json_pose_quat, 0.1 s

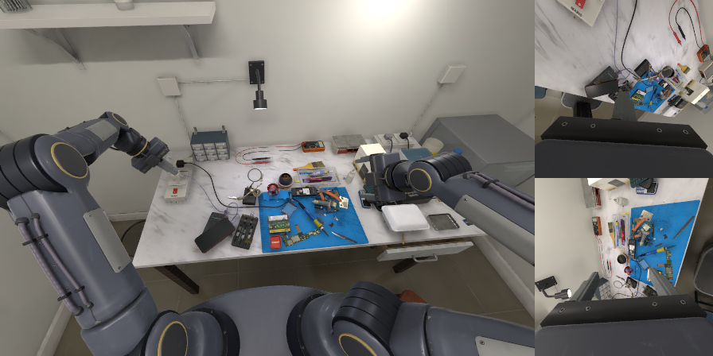R 390 -320 382, 62 6 -78, -78 -6 -62, 90. L 565 274 289, 3 -47 -88, 48 -77 42, 0. Base. Head -6 50. Camera 49 -8 827, 64 -7 -77, -10 -99 0
{"right": {"position": [0.390, -0.320, 0.382], "rotation": [0.247, -0.693, 0.640, -0.220], "gripper": 0.090}, "left": {"position": [0.565, 0.274, 0.289], "rotation": [0.236, 0.939, 0.245, -0.047], "gripper": 0.000}, "base": [0.000, 0.000, 0.000], "head": [-0.104, 0.872]}

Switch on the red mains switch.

{"right": {"position": [0.398, -0.301, 0.360], "rotation": [0.204, -0.731, 0.604, -0.243]}, "left": {"position": [0.583, 0.296, 0.260], "rotation": [0.187, 0.962, 0.200, -0.002]}, "head": [-0.106, 0.870]}
